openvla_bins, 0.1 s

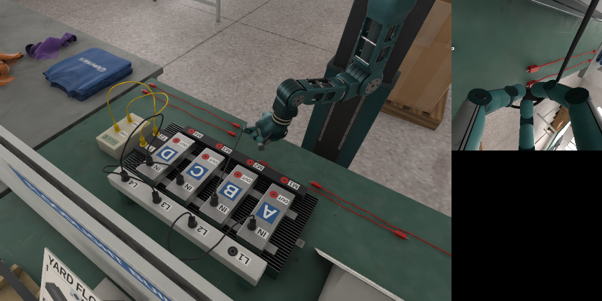R 92 -64 989, -50 12 86, -35 -93 -7, 11, tips 0 -11 151, 13 8 151, -14 8 152. Base. Camera 769, 3 -67 -74

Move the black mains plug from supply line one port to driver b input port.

133 128 132 118 145 145 1 128 128 128 128 128 128 128 128 128 128 128 128
